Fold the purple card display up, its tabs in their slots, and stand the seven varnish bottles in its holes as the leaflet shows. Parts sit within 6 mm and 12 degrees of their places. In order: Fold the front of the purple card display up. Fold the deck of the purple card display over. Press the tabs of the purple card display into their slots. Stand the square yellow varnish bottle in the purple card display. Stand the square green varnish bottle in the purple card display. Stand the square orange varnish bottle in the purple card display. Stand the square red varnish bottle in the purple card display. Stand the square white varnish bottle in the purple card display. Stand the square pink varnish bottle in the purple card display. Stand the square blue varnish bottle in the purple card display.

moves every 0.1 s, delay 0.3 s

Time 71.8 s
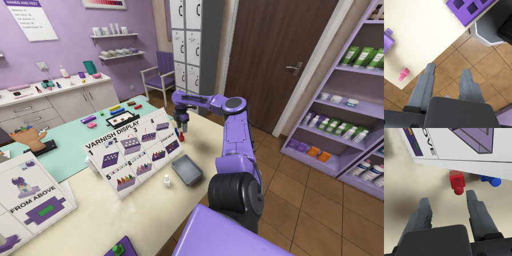C539 R483640420501600498437502577050e536566359 L404578225500600500599500489036e423533144 E438539

hold
hold
hold
R500500500
R501505500500499500500
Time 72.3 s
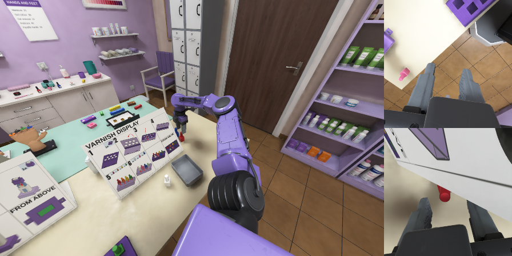C539 R482644422500600499437501578050e532567359 L404578225500600500599500489036e423533144 E438539

R502514498500498500500
R502523498
R502529498500498500500
R502529498
R501525499
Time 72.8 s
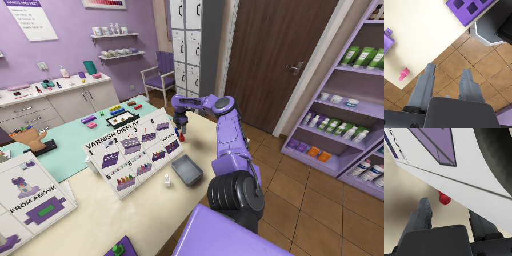C539 R482647422500600500436500577050e532567359 L404578225500600500599500489036e423533144 E438539

R500518499
hold
R500503500
hold
hold
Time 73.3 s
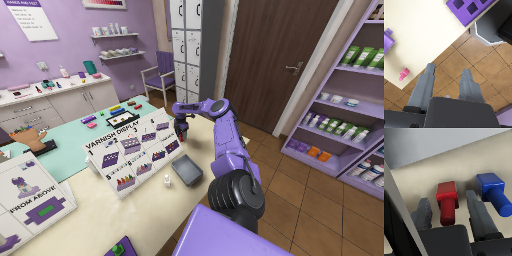C539 R482658421500600499435501576050e530570360 L404578225500600500599500489036e423533144 E438539

R500500500501500500468
R500500500
hold
hold
R500493500
R500480500
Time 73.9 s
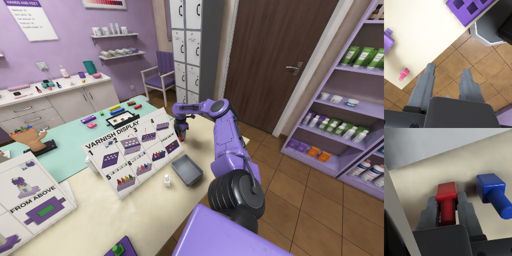C539 R483658421500600500435500576027e530570360 L404578225500600500599500489036e423533144 E438539

R500462500500502500500
R500446499499506500500
R500436499499510500500e514486496
R500431499499512500500
R499430497500513500500
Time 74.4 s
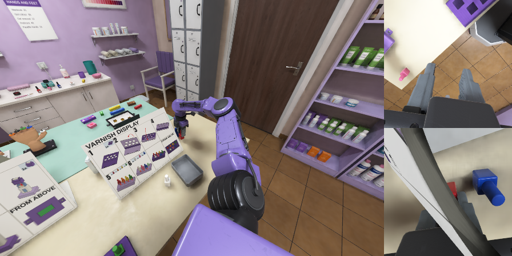C539 R483648421500600501437500577027e533567359 L404578225500600500599500489036e423533144 E438539

R498431493500514499500
R493438481500515499500
R486451465499515499500
R480468451499515500500e518494494
R476486441499514500500e519509498
